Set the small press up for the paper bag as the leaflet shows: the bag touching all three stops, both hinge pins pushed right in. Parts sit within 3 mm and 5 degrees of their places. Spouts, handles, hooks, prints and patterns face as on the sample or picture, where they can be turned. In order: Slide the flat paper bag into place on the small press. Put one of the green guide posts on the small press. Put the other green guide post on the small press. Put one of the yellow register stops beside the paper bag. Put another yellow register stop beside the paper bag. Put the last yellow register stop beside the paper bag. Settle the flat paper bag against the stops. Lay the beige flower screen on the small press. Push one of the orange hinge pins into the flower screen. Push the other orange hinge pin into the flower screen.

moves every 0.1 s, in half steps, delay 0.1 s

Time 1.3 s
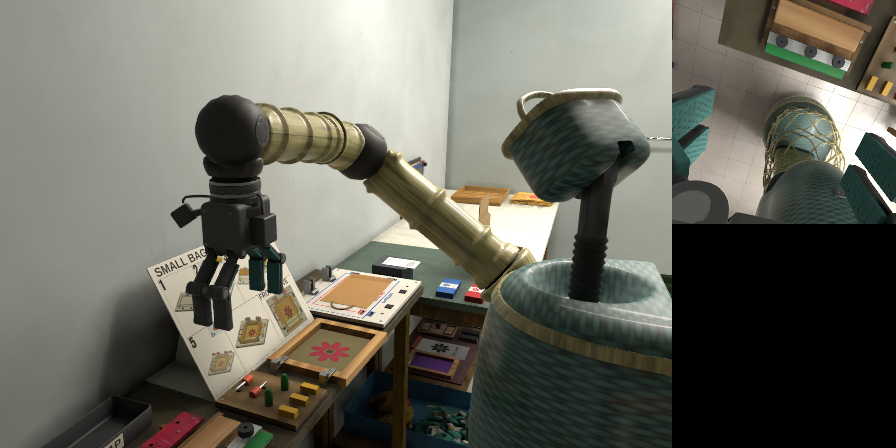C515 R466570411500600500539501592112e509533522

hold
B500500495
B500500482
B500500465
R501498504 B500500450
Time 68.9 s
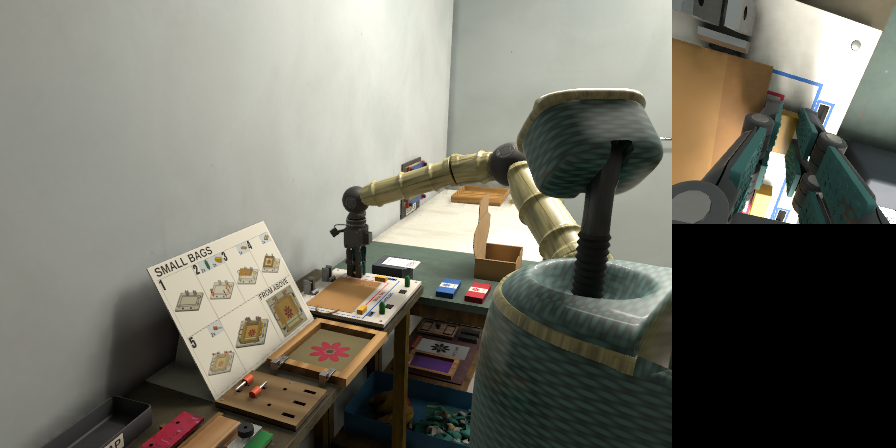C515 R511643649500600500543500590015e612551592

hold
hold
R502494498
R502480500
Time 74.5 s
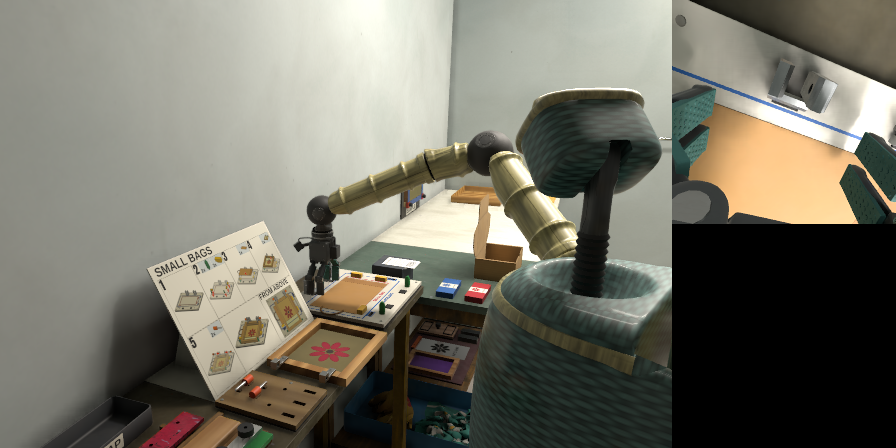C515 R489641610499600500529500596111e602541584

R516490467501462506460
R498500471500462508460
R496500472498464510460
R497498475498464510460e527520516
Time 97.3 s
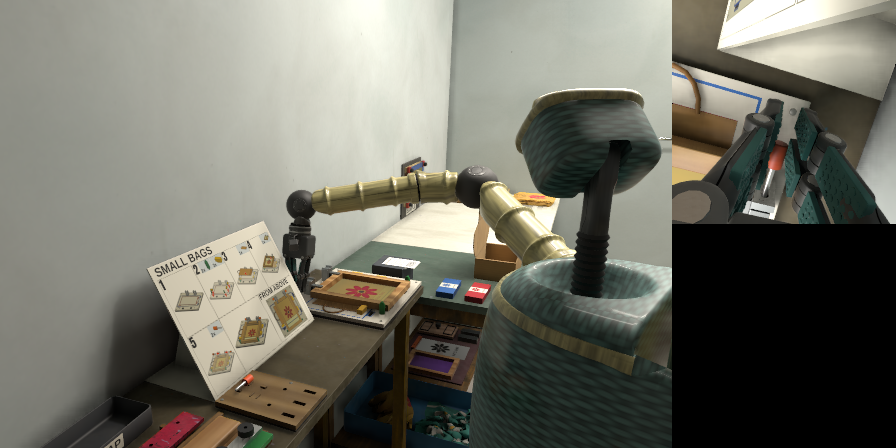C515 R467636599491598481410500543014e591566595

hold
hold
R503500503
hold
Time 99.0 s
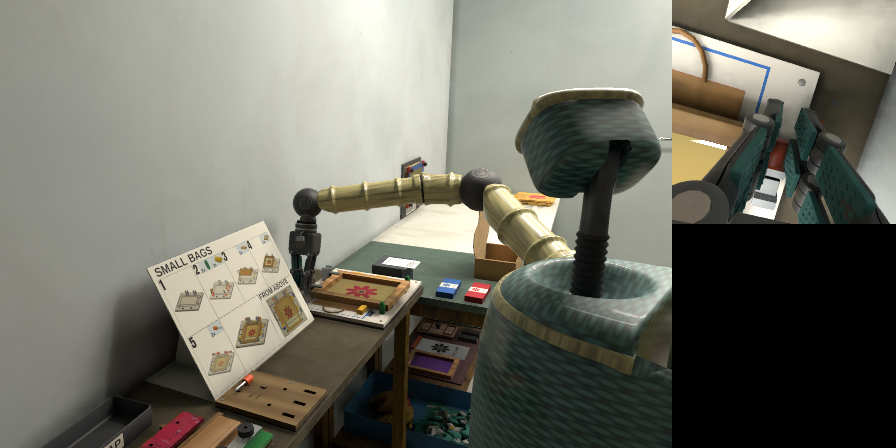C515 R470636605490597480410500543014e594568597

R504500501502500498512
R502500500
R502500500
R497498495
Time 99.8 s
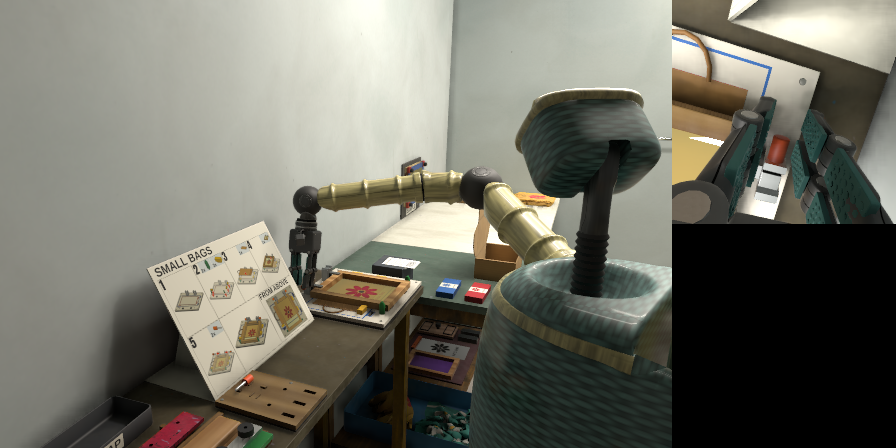C515 R471632605491598481410500543027e594566595

R550468450511500494500e548464496
R567482437514500493500e559458494
R571494428514500493500e559458493
R567502421514500493500e549462490
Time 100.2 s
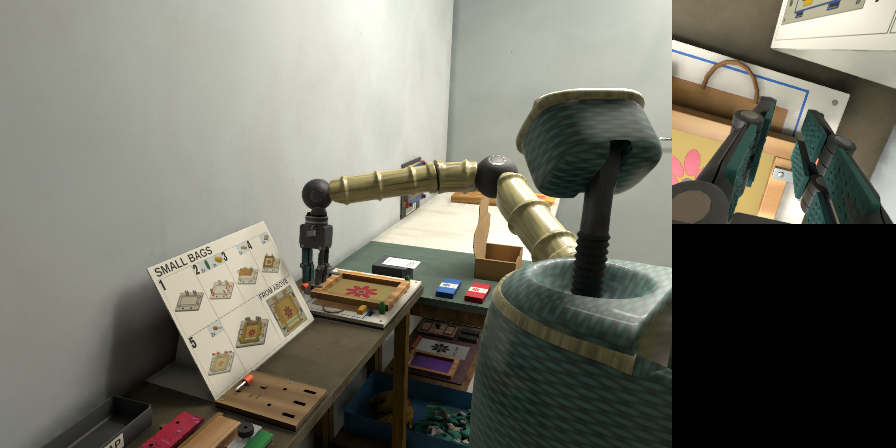C515 R484628592495599491410499543027e606557594

R555502416514500493500e534464487
R530502408510500492500e506466483
R507502401508500493518e480468481
R481502400e458472478
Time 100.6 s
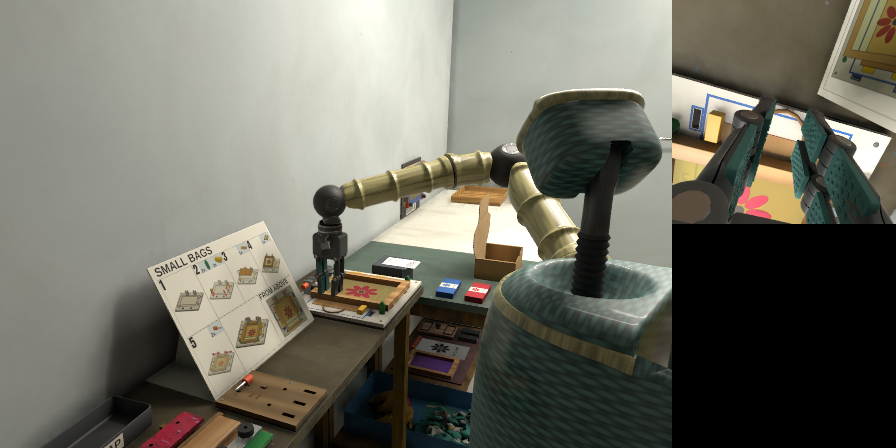C515 R491629572499600500410500543027e609550591

R464500404e444476475
R457502407e436480474
R455500406e433482471
R454500404e431482468
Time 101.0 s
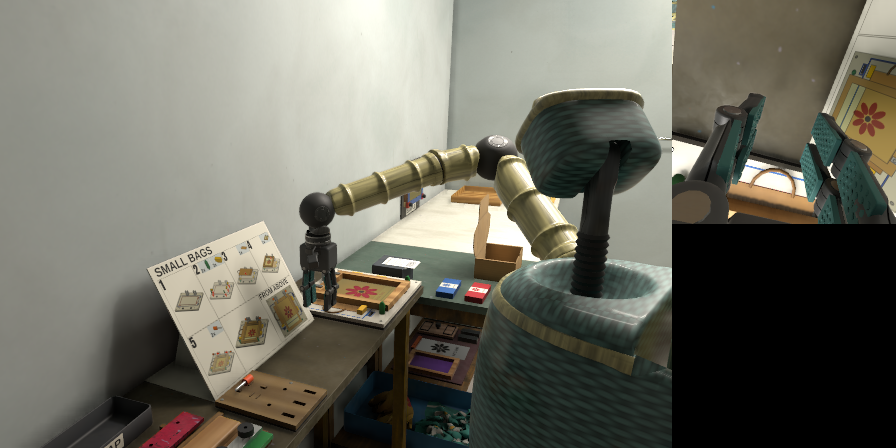C515 R483629552500600500410500543045e595544585

R454500404e430484466
R455502408e432486465
R455500408e431486460
R455500408e431488458
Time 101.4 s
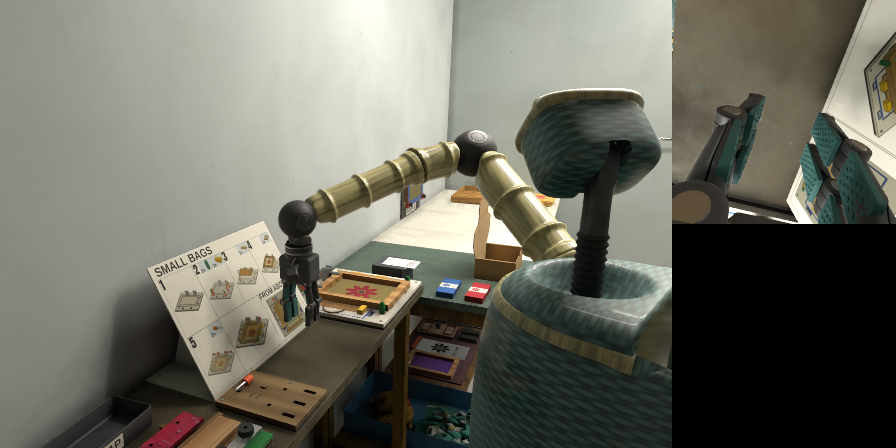C515 R472629531500600500410500543045e579541576

R453504408e430492456
R450508409e426496453
R447510415e427498451
R444512418500500502500e427502451
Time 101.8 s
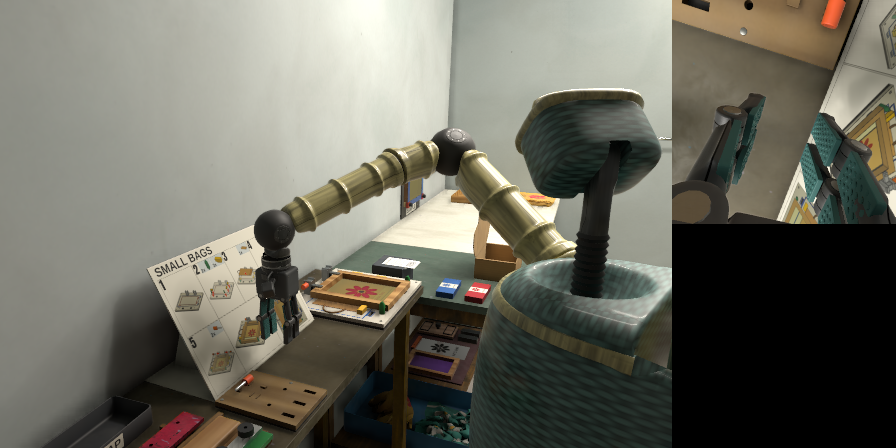C515 R461631511501600500410501543045e563539566

R447514423e433506452
R460510440e447506460
R472506461e465506474
R488502481e484504488
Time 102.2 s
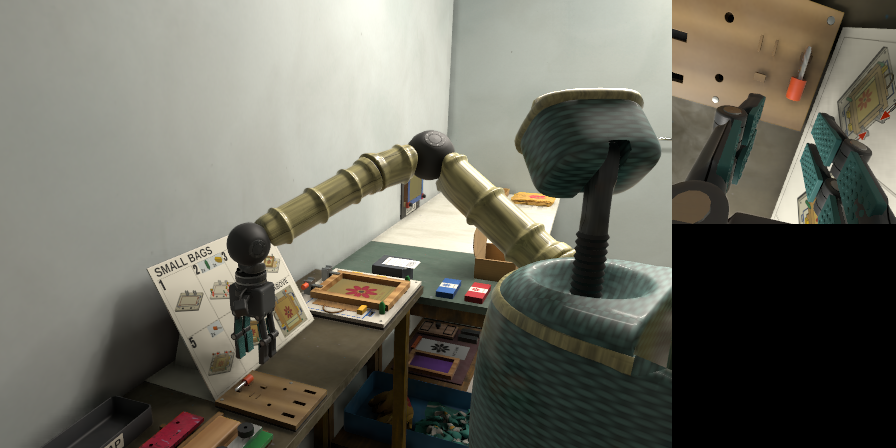C515 R452633498500600500410500543045e551540557

hold
R500500500
hold
hold
hold
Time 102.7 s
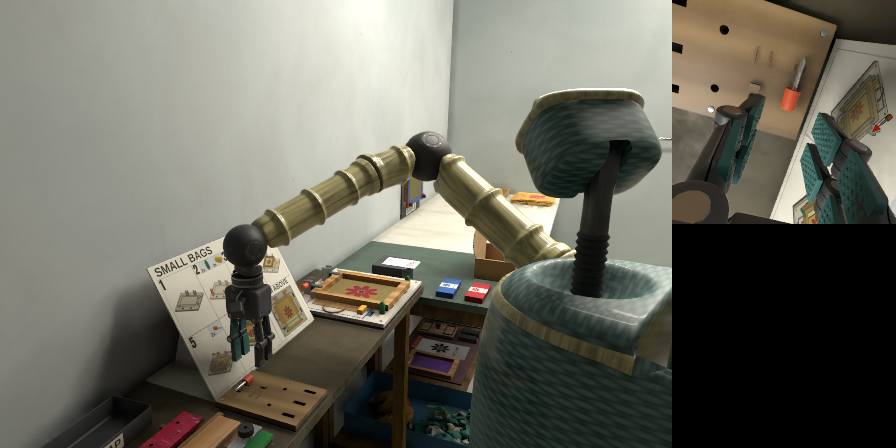C515 R451633497500600499410500543045e550541557

R500514500500500500483
R498528500
R496536499
R498538500500498500500
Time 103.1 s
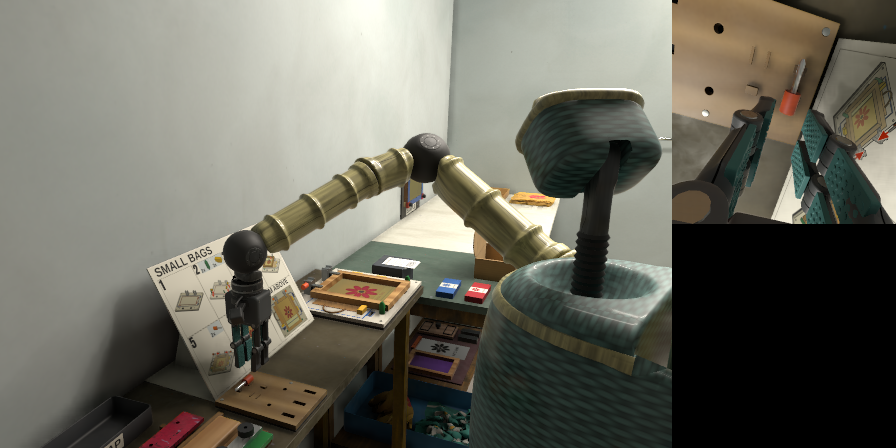C515 R451639497500600499410500543028e549542557

R500532498e489516504
R500524498e491514504
R500514500e496508501
Re498502500
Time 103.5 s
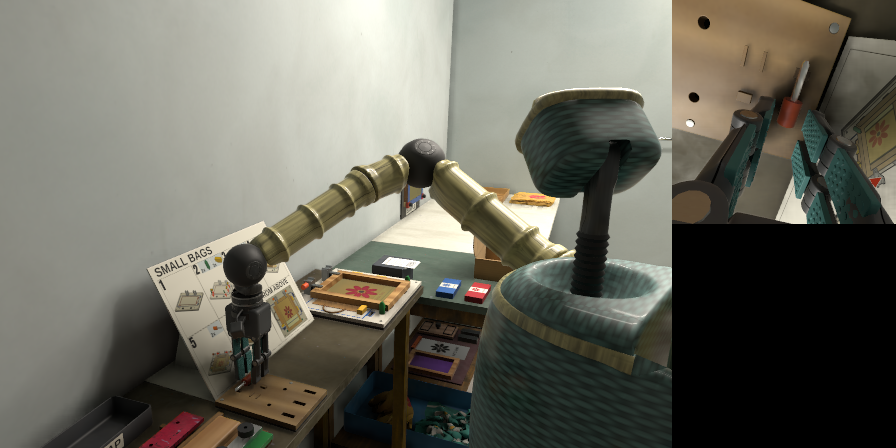C515 R451644497500600499409500542028e547545557

hold
R500500498500500500472
hold
hold
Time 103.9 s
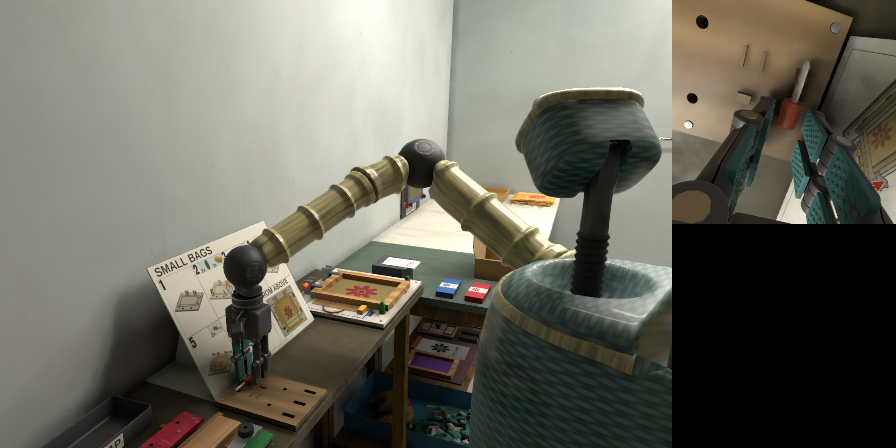C515 R451644497500600499409500542015e547545557

hold
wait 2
R500496500
R502482500
R506464501
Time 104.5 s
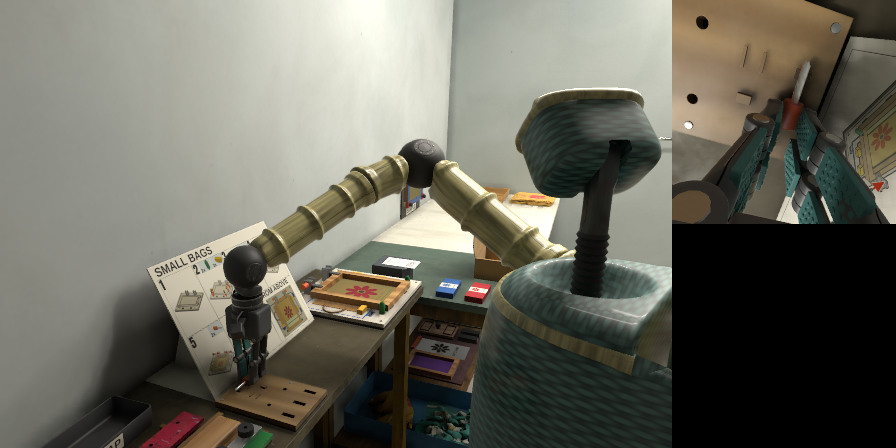C515 R451644497500600499409500542014e547544557

R519444508e529476506
R531434519e545472518
R543450548e560480534
R548472578e569492548
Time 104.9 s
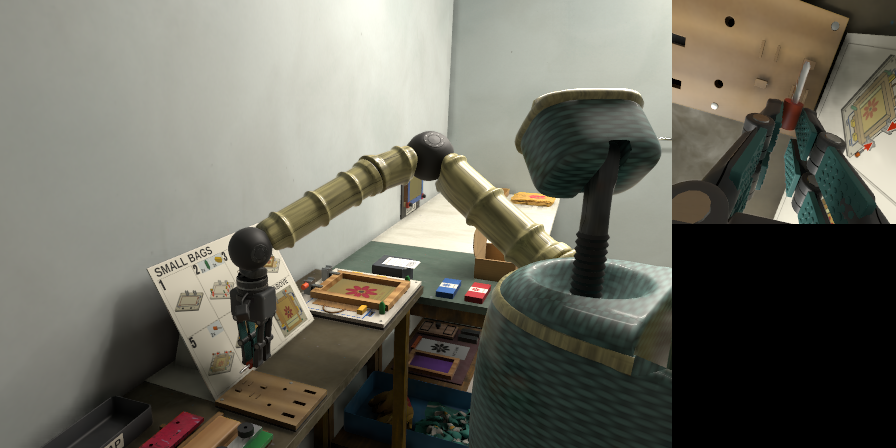C515 R456632500499600500409500542014e557539561

R549490593e572502555
R548496597e570508554
R547498594e569510550
R547500594e570512546
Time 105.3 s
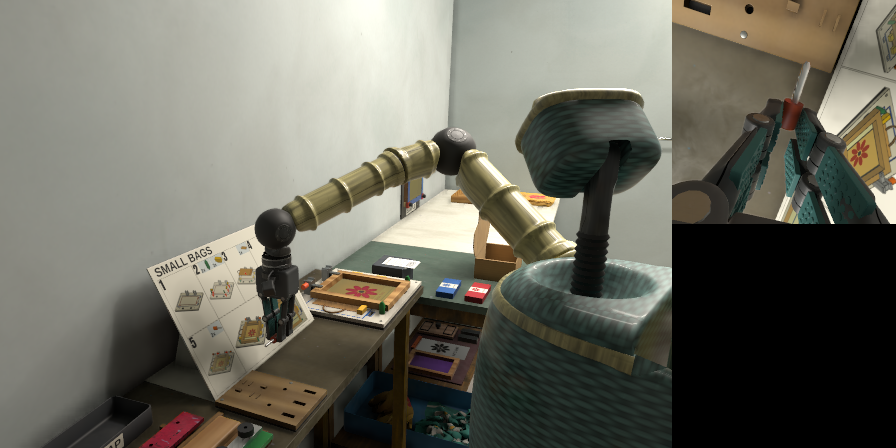C515 R467629520499600499409500542014e573540573

R547500594e570514544
R547498594e571514542
R546498596e569514538
R546500596e568516534
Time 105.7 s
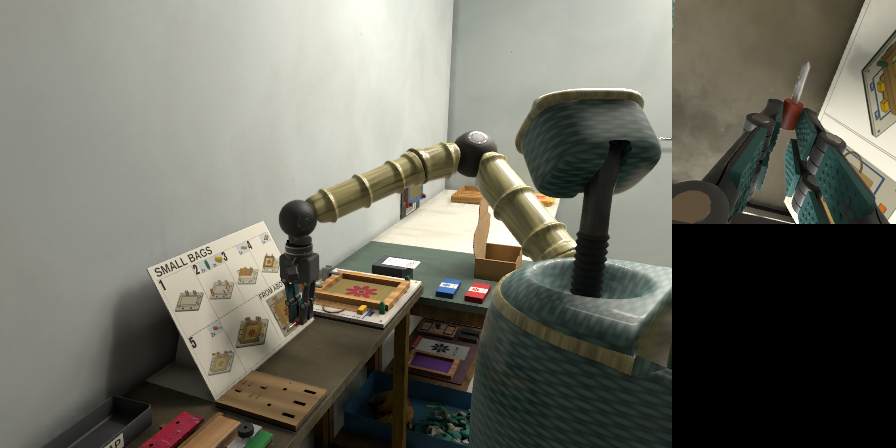C515 R477629541499600499409500542014e590543583

R545498594e569518532
R545498594e567520529
R546498596e566520527
R542498597e560520524
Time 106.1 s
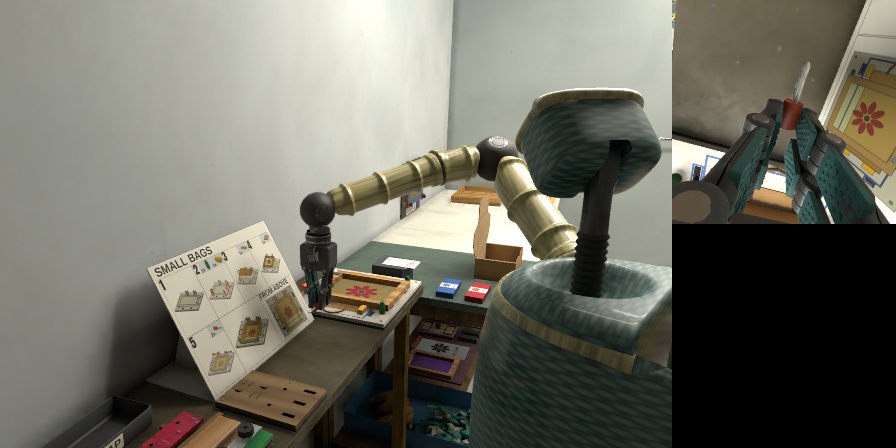C515 R488629563499600499409500542014e605548589

R537498600e553522520
R531500601e543524518
R520498603e530522515
R512498605e518520512
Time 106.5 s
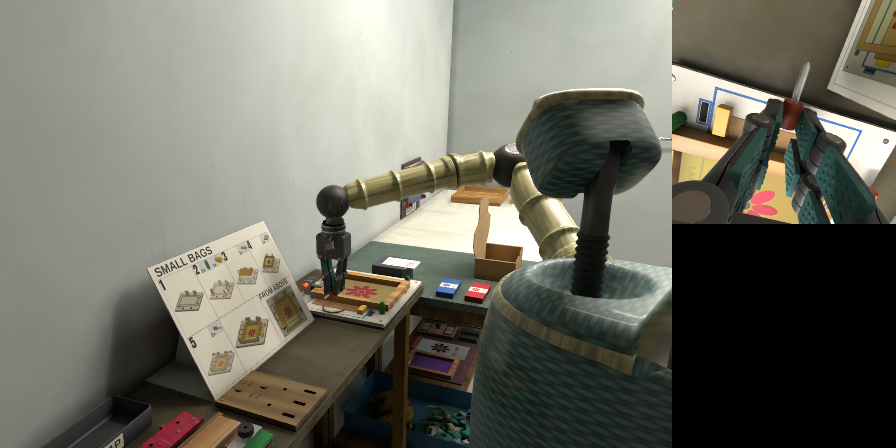C515 R496629588500600499409500542014e615553593

R504500603e508520510
R501500605e500520510
R499498606e494520509
R499496606e490518508
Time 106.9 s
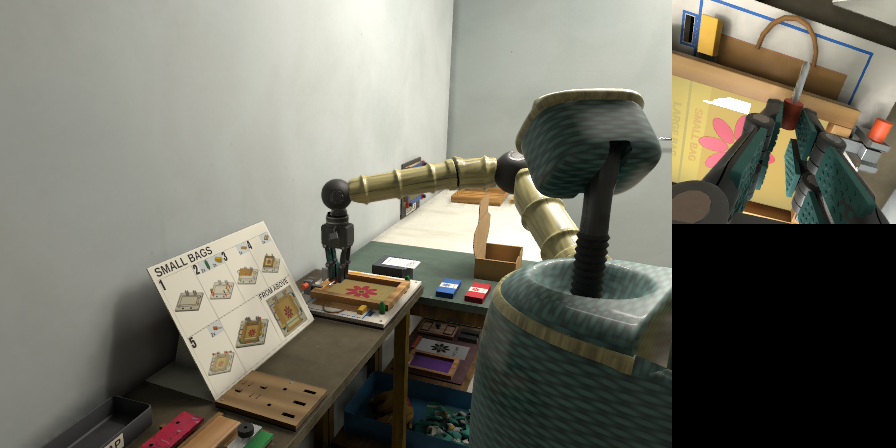C515 R497629608500600499409500542014e616558596

R499498606e484518507
R499498606e478518505
R499498604e474520507
R499498604502502500500e468520505
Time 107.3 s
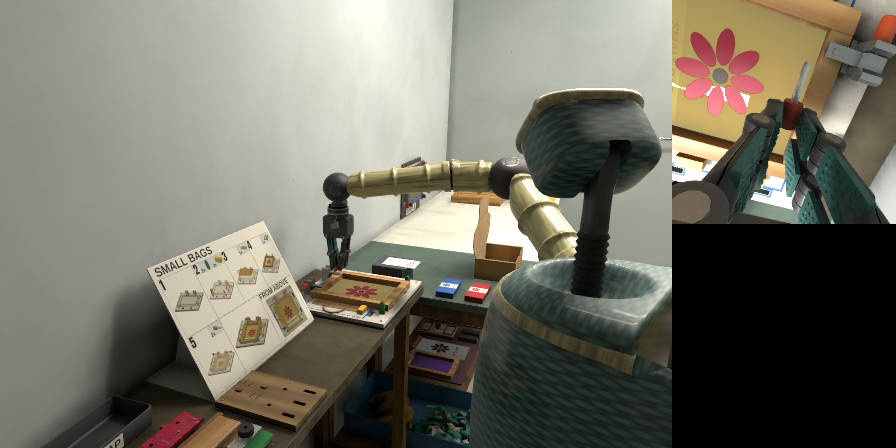C515 R497628632500600499409500542014e612563597

R497496606e460522504
R496500602e454526504
R496516591
R495532571
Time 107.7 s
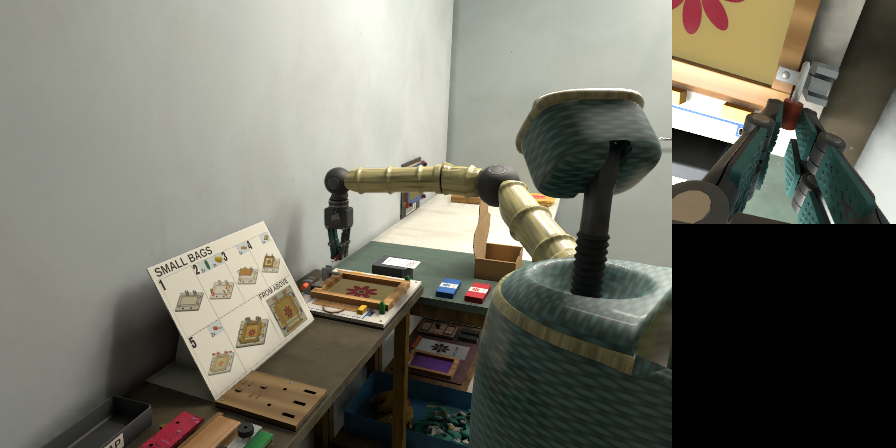C515 R498629655500600499410500543014e603568598

R494542536
R493540505
R493522492
hold
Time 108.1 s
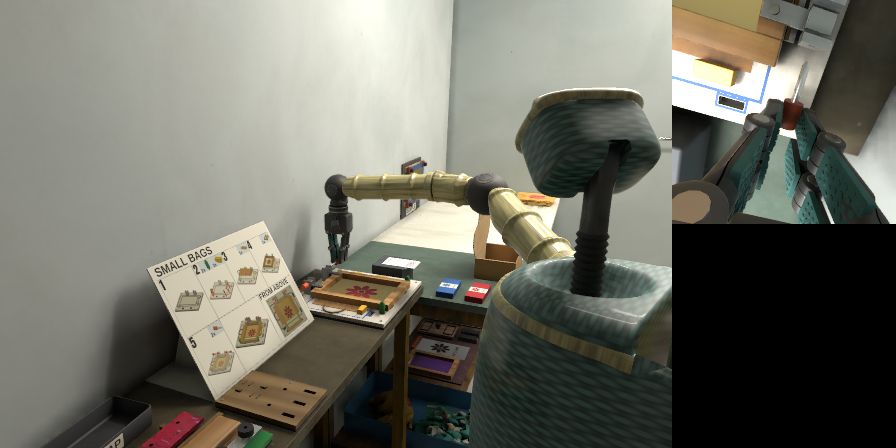C515 R497637662500600500410500543014e600572599

R498500498
hold
hold
R497498495
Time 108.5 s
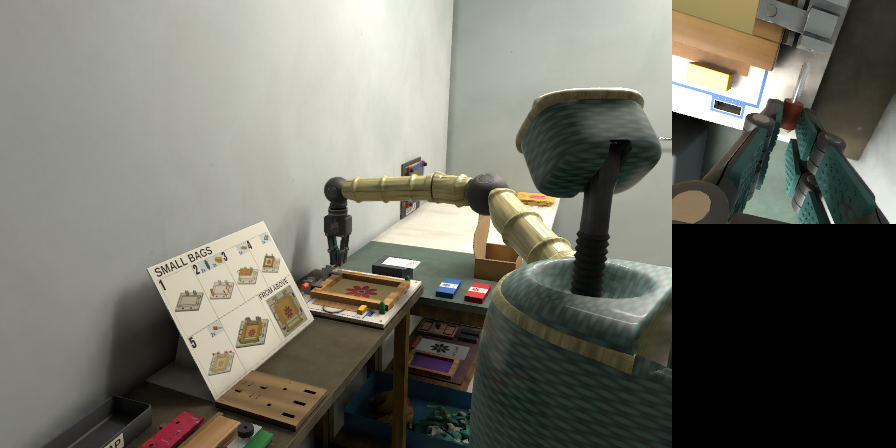C515 R497637662500600500410500543014e600572599

R497498493
R496498489
R493500486
R491498484
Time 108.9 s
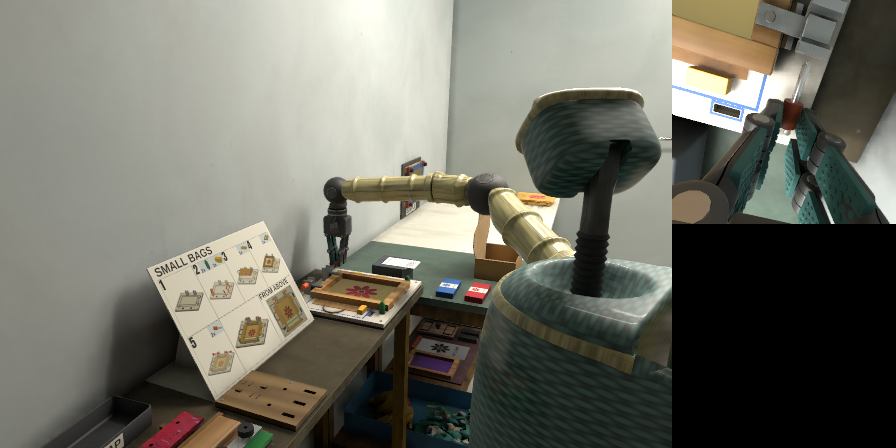C515 R496637660500600500410500543014e600572599

R492498482
R495498487
hold
hold
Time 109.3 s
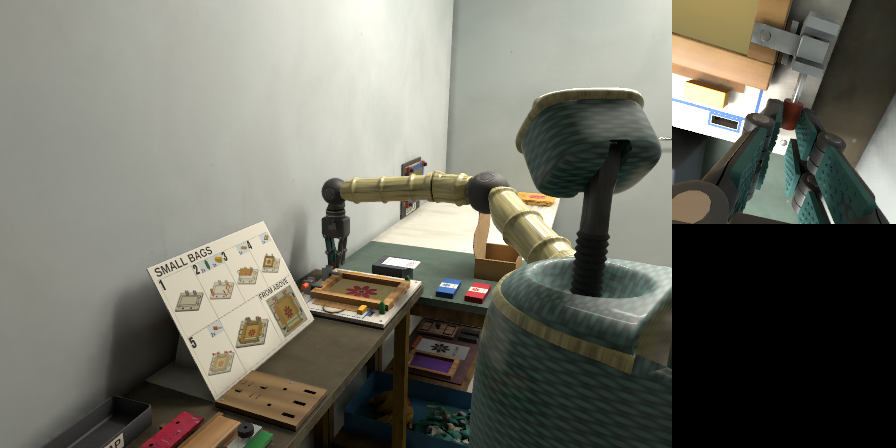C515 R495638658500600500410500543014e600571599

hold
R494498489
R490496479e500500500
R487496475e500502500
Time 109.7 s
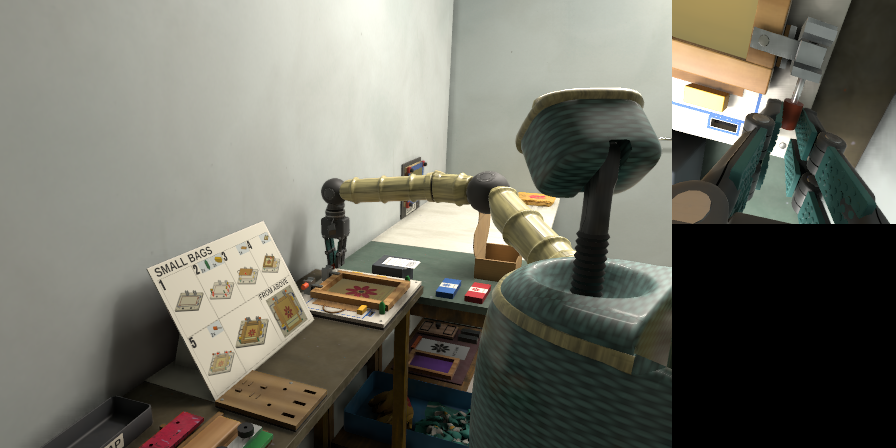C515 R494638656500600500410500543014e600571599

R487498475
R489498475
R489498477
R491498484
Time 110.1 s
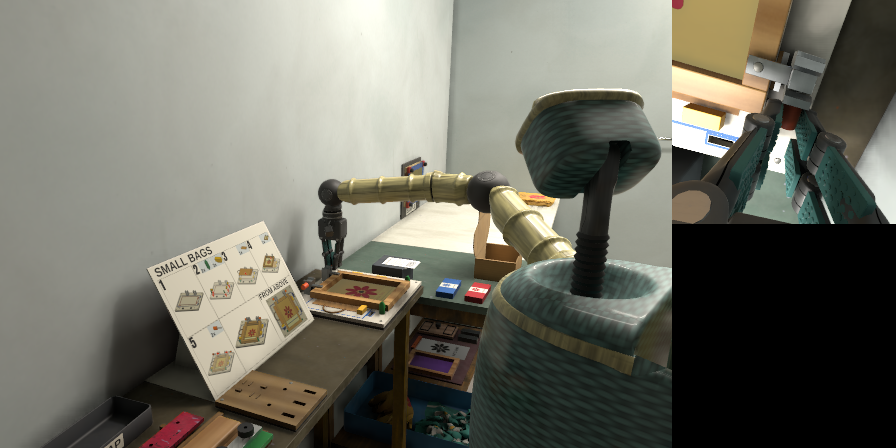C515 R493638653500600501410500543014e600570598

hold
hold
R497498493
R500500498498500500512
R502500498
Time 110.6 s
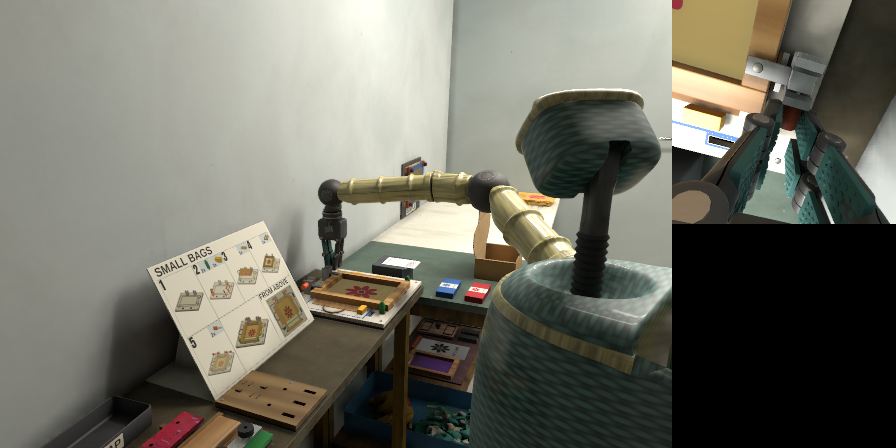C515 R493638653500600501410500543014e600570598

hold
R502500500
R502496502
R502482500
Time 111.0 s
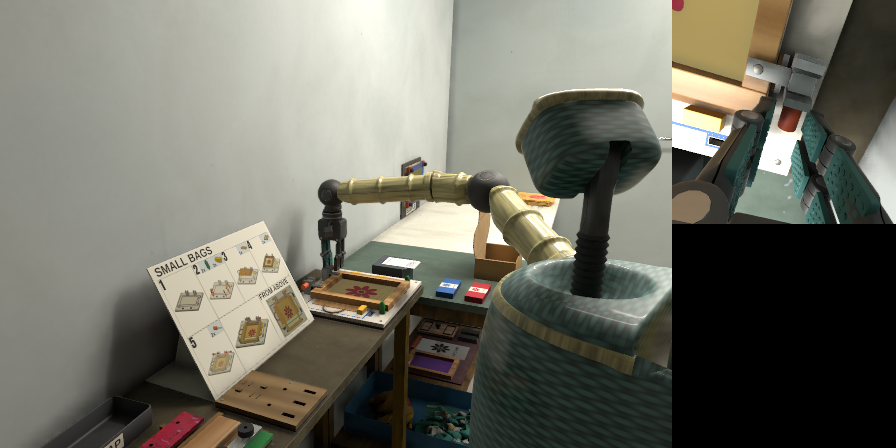C515 R493638653500600500410500543026e600570598

R500462498
R506440493e507480495
R511424486500500500540e516472493
R524420477500500500540e532464493
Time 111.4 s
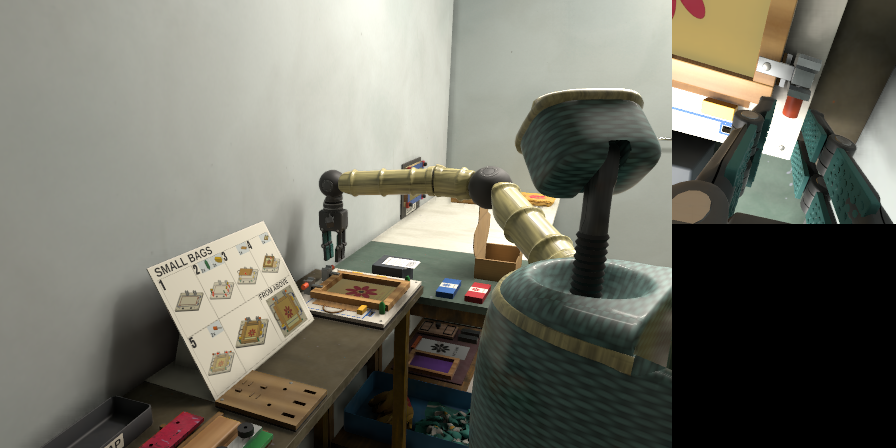C515 R495626651500600500410500543027e602565597

R532424466500500500540e544464493
R540432460500500500540
R540442460498500500540
R534456468498500500531
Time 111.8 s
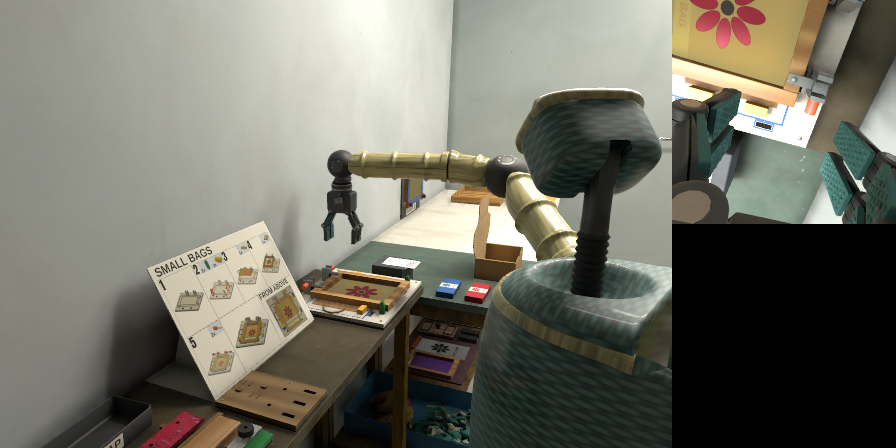C515 R502611644500600500410499543098e613558595

R521472478
R511488488
hold
hold
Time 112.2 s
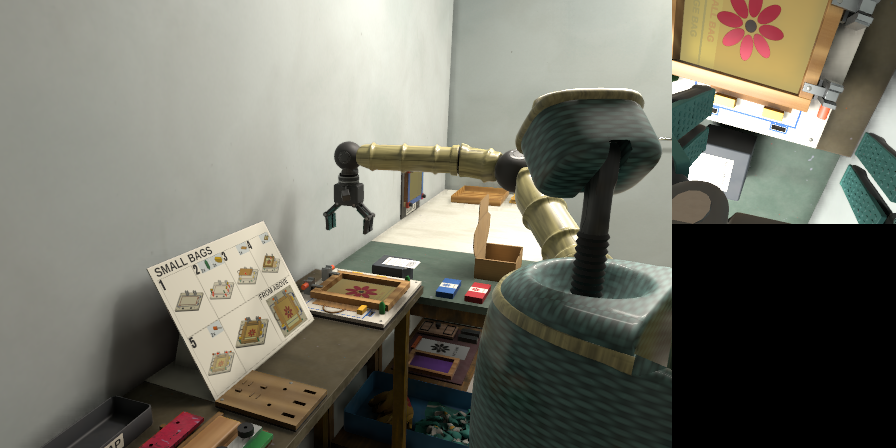C515 R506607641500600500410500543112e617555595

R500500500
hold
R498498498
hold
hold
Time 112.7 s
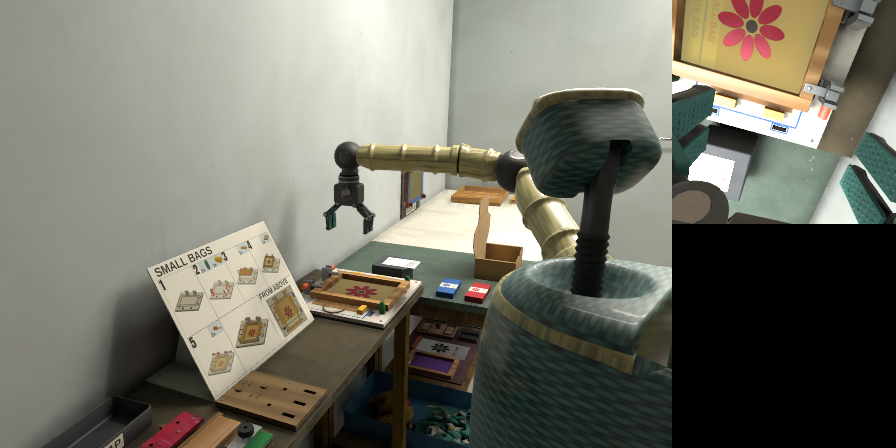C515 R505607641500600500410500543112e617555595

hold
hold
hold
hold
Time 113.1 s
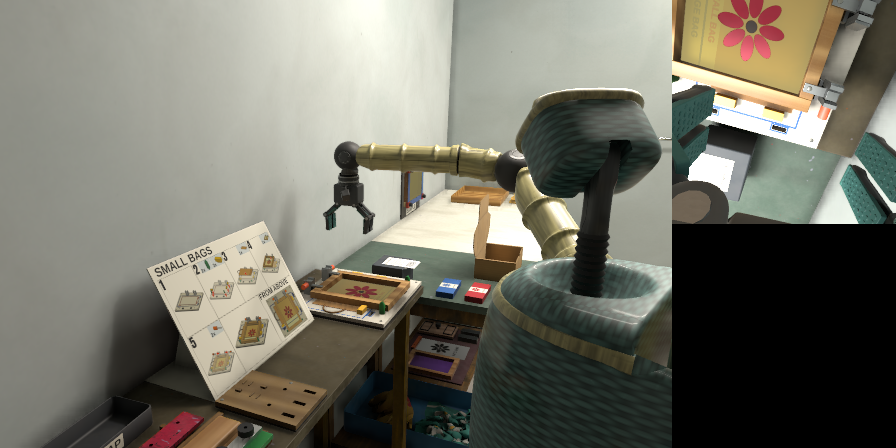C515 R505607641500600500410500543112e617555595

hold
hold
hold
hold
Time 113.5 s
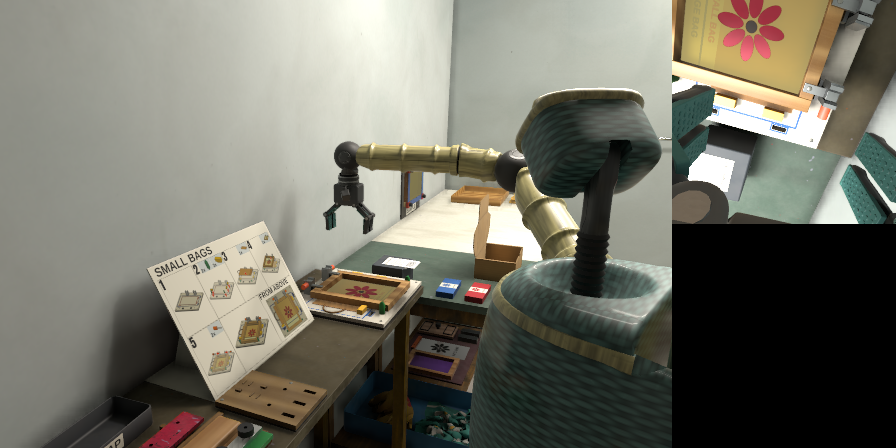C515 R505607641500600500410500543112e617555595

done
